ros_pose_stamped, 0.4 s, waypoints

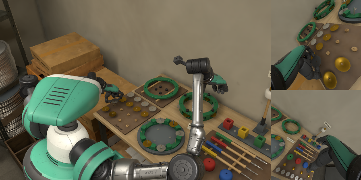R 535 -306 418, 0 0 -100, 100 0 0, 96, tips 15 -12 123, 21 106 124, 4 106 125, -13 107 122, -28 104 102. L 529 321 46, 1 1 -100, -94 35 -1, 23, tips 16 -20 106, 17 -73 107, 6 -44 68, -10 -41 61, -22 -40 55. Base. Camera -223 -769 1107, 52 61 -60, 73 -68 -6
right_pose: {position: {x: 0.5354, y: -0.3062, z: 0.4175}, orientation: {x: 0.707, y: 0.707, z: 0.001, w: 0.000}}
right_gripper: {position: 0.0960}
right_thumb: {thumb_x: 0.0150, thumb_y: -0.0120, thumb_z: 0.1231}
right_index: {index_x: 0.0211, index_y: 0.1056, index_z: 0.1242}
right_middle: {middle_x: 0.0040, middle_y: 0.1063, middle_z: 0.1253}
right_ring: {ring_x: -0.0125, ring_y: 0.1067, ring_z: 0.1216}
right_little: {little_x: -0.0281, little_y: 0.1044, little_z: 0.1022}
left_pose: {position: {x: 0.5286, y: 0.3205, z: 0.0461}, orientation: {x: -0.572, y: 0.820, z: 0.002, w: 0.008}}
left_gripper: {position: 0.0229}
left_thumb: {thumb_x: 0.0163, thumb_y: -0.0204, thumb_z: 0.1065}
left_index: {index_x: 0.0166, index_y: -0.0730, index_z: 0.1075}
left_middle: {middle_x: 0.0063, middle_y: -0.0435, middle_z: 0.0684}
left_ring: {ring_x: -0.0097, ring_y: -0.0409, ring_z: 0.0609}
left_little: {little_x: -0.0217, little_y: -0.0403, little_z: 0.0551}
base: {forward: 0.0000, left: 0.0000, turn_left: 0.000}

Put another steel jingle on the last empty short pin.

right_pose: {position: {x: 0.5354, y: -0.3066, z: 0.4174}, orientation: {x: 0.707, y: 0.707, z: 0.001, w: 0.000}}
left_pose: {position: {x: 0.4972, y: 0.1622, z: 0.0658}, orientation: {x: -0.571, y: 0.821, z: 0.003, w: 0.007}}
left_gripper: {position: 0.0196}
left_thumb: {thumb_x: 0.0163, thumb_y: -0.0218, thumb_z: 0.1060}
left_index: {index_x: 0.0166, index_y: -0.0690, index_z: 0.1065}
left_middle: {middle_x: 0.0063, middle_y: -0.0435, middle_z: 0.0688}
left_ring: {ring_x: -0.0098, ring_y: -0.0410, ring_z: 0.0606}
left_little: {little_x: -0.0215, little_y: -0.0403, little_z: 0.0551}
